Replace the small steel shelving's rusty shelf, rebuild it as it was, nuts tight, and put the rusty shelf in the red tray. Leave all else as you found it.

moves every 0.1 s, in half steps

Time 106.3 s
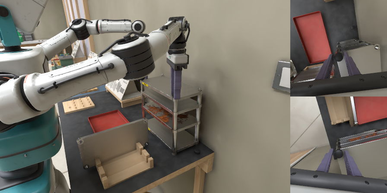C522 R528570417500600500501500600039e492518353 L492570483500600500595500531039e417502489

R500500500500608500500e497492499 L500500500500608500500e502512506
R500500500500610500500 L500500500500608500500
R500500500500610500500 L502500499500608500500e502512506
R500500500500608500500 L500502500500608500500
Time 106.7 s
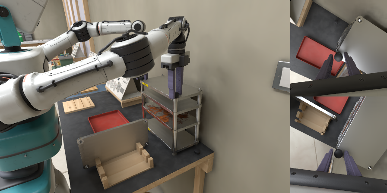C522 R528570417500600500575500566039e492516352 L492570483500600500587500450039e417504491

R500500500500608500500 L500500500500608500500e501508504
R500500500501608502500 L500500500500610500500
R500500500501608502500e498492501 L500500500500610500500
R500500500500608500500 L498500501500608500500
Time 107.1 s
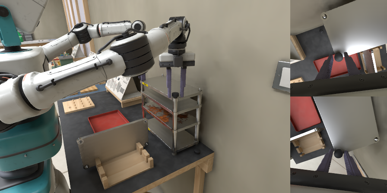C522 R528570417500600500599500489039e492516352 L492570483500600499521499402039e417507492

R500500500500608500500 L500500500502608499500
R499500498500610500500e498494501 L500502500502608499500e503506501
R499500498501610502500 L500500500500608500500
R498500501501608502500 L500498500500608500500
